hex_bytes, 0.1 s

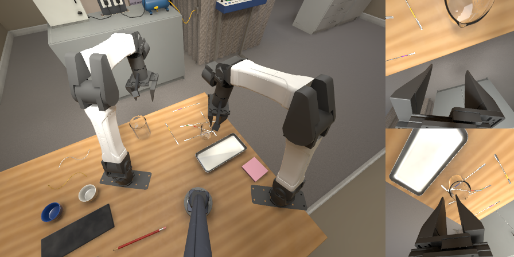R 91 530 376, -8 100 5, -99 -8 7, 26. L -227 519 517, -2 100 2, -100 -2 6, 75. Camera 1453, 0 83 56, 100 0 0

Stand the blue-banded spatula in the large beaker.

80A817803800800800A73800800800800800800000
